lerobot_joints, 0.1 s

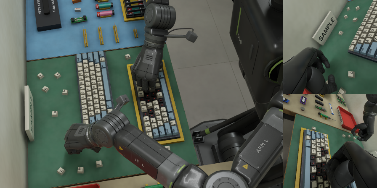R joints 102 37 -102 130 66 -50 43, 349 -9 73, -1 0 -100, 50 87 -1, 0, tips 21 44 80, 17 47 124, 6 44 74, -10 41 66, -23 39 60. L joints 88 44 -88 94 74 -53 21, 569 153 54, -1 0 -100, -84 54 1, 9, tips 17 -30 107, 18 -64 108, 7 -43 74, -10 -41 66, -22 -39 60. Torso joints 261. Base. Camera 499 738 1115, -9 -57 -82, -99 17 -1
{"right_j1.pos": 101.8, "right_j2.pos": 37.2, "right_j3.pos": -102.5, "right_j4.pos": 130.1, "right_j5.pos": 65.6, "right_j6.pos": -50.4, "right_j7.pos": 42.9, "right_grip.pos": 0, "right_thumb_x.pos": 20.9, "right_thumb_y.pos": 43.9, "right_thumb_z.pos": 80.5, "right_index_x.pos": 17.3, "right_index_y.pos": 47.4, "right_index_z.pos": 124.4, "right_middle_x.pos": 6.3, "right_middle_y.pos": 43.6, "right_middle_z.pos": 74.1, "right_ring_x.pos": -10.3, "right_ring_y.pos": 40.6, "right_ring_z.pos": 66.4, "right_little_x.pos": -22.6, "right_little_y.pos": 39.1, "right_little_z.pos": 60.2, "left_j1.pos": 87.8, "left_j2.pos": 44.3, "left_j3.pos": -88.0, "left_j4.pos": 93.5, "left_j5.pos": 73.5, "left_j6.pos": -53.0, "left_j7.pos": 20.6, "left_grip.pos": 9, "left_thumb_x.pos": 17.5, "left_thumb_y.pos": -29.6, "left_thumb_z.pos": 106.9, "left_index_x.pos": 18.0, "left_index_y.pos": -64.0, "left_index_z.pos": 108.2, "left_middle_x.pos": 6.6, "left_middle_y.pos": -43.1, "left_middle_z.pos": 74.0, "left_ring_x.pos": -9.7, "left_ring_y.pos": -40.7, "left_ring_z.pos": 66.1, "left_little_x.pos": -21.7, "left_little_y.pos": -38.7, "left_little_z.pos": 59.9, "t1.pos": 260.7, "forward.pos": 0.0, "left.pos": 0.0, "turn_left.pos": 0.0}

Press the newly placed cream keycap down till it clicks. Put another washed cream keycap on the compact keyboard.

{"right_j1.pos": 101.4, "right_j2.pos": 28.9, "right_j3.pos": -101.6, "right_j4.pos": 127.0, "right_j5.pos": 62.9, "right_j6.pos": -52.1, "right_j7.pos": 49.2, "right_grip.pos": 0, "right_thumb_x.pos": 21.1, "right_thumb_y.pos": 44.4, "right_thumb_z.pos": 80.7, "right_index_x.pos": 17.2, "right_index_y.pos": 48.1, "right_index_z.pos": 124.9, "right_middle_x.pos": 6.2, "right_middle_y.pos": 43.5, "right_middle_z.pos": 74.4, "right_ring_x.pos": -10.3, "right_ring_y.pos": 40.3, "right_ring_z.pos": 66.5, "right_little_x.pos": -22.4, "right_little_y.pos": 38.6, "right_little_z.pos": 60.4, "left_j1.pos": 86.2, "left_j2.pos": 38.8, "left_j3.pos": -84.6, "left_j4.pos": 72.6, "left_j5.pos": 90.4, "left_j6.pos": -52.1, "left_j7.pos": -10.6, "left_grip.pos": 9, "left_thumb_x.pos": 17.5, "left_thumb_y.pos": -29.3, "left_thumb_z.pos": 107.0, "left_index_x.pos": 18.1, "left_index_y.pos": -63.6, "left_index_z.pos": 108.1, "left_middle_x.pos": 6.6, "left_middle_y.pos": -43.1, "left_middle_z.pos": 74.1, "left_ring_x.pos": -9.7, "left_ring_y.pos": -40.7, "left_ring_z.pos": 66.2, "left_little_x.pos": -21.5, "left_little_y.pos": -38.7, "left_little_z.pos": 59.9, "t1.pos": 261.2, "forward.pos": -0.1, "left.pos": 0.1, "turn_left.pos": 0.0}
